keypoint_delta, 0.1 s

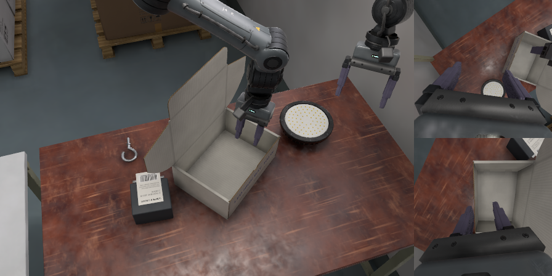R 111 840 618, -11 97 -20, -90 -2 43, 44. L 374 674 618, -12 92 -37, -90 6 44, 94. Base. Camera 1102, 0 81 59, 100 0 0

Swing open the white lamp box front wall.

R523543505500501501504502509 L533478495517512549480503495
